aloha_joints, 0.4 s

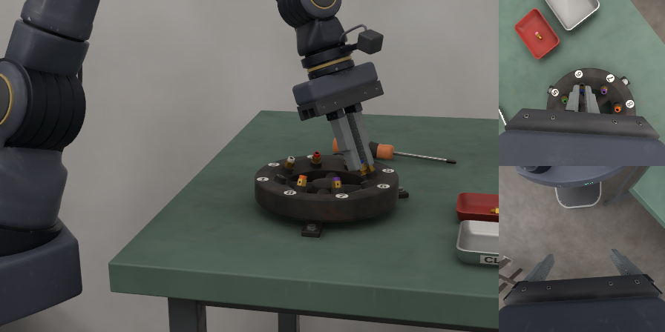R joints -31 26 21 75 -21 97 52, 377 11 295, 0 0 -100, 0 100 0, 110. L joints 26 4 -48 107 22 39 96, 232 595 76, 33 15 -93, 11 -99 -12, 10. Torso joints 466. Camera 1119 -15 408, -85 43 -30, 45 89 -2
[0.458, 0.077, -0.837, 1.859, 0.379, 0.685, 1.668, 0.09, -0.544, 0.450, 0.372, 1.302, -0.375, 1.696, 0.909, 1.00, 0.466]

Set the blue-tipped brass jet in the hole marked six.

[0.467, 0.086, -0.832, 1.875, 0.419, 0.651, 1.633, 0.07, -0.544, 0.450, 0.372, 1.302, -0.375, 1.696, 0.909, 1.00, 0.466]
